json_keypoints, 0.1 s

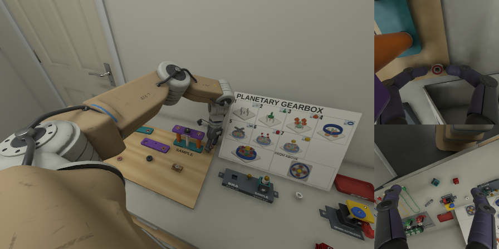R 337 -231 308, 0 0 -100, 0 100 0, 126, tips 0 -74 146, 0 74 147. L 497 351 8, 0 0 -100, 97 26 0, 29, tips 0 23 130, 0 -23 131. Base. Head 48 39. Camera 82 65 547, 52 58 -63, 75 -67 0
{"right": {"points": [337.5, -231.3, 428.2, 337.3, -304.4, 308.2, 337.2, -158.3, 308.2], "thumb": [0.0, -74.4, 146.1], "index": [0.0, 73.6, 146.7]}, "left": {"points": [496.9, 350.9, 127.7, 521.0, 357.8, 7.8, 473.2, 345.1, 7.7], "thumb": [0.0, 23.4, 130.2], "index": [0.0, -22.7, 130.5]}, "base": [0.0, 0.0, 0.000], "head": [0.841, 0.673]}

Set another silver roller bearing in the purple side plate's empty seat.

{"right": {"points": [337.6, -231.1, 428.1, 337.4, -304.3, 308.2, 337.4, -158.2, 308.1]}, "left": {"points": [497.0, 351.0, 127.9, 515.9, 356.5, 7.9, 478.5, 346.6, 7.8], "thumb": [0.0, 17.4, 130.2], "index": [0.0, -17.7, 130.5]}}
